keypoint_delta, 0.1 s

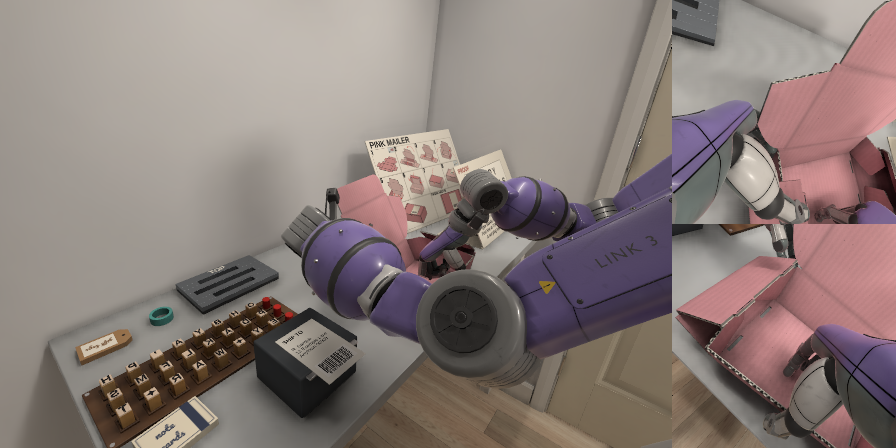R 235 420 633, 24 95 -21, -83 32 45, 32, tips 15 17 125, 15 83 126, 6 43 71, -10 40 63. L 72 364 632, 84 43 32, 53 -60 -60, 71, tips 15 -4 124, 21 -91 125, 4 -90 125, -12 -90 122. Base. Camera 449, 0 39 92, 100 -1 0

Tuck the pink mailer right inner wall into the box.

R500509500510494495504500499t500501500i500503500m500500500r500500500 L510495490495516503496496507t500499500i500502500m500500500r500500500
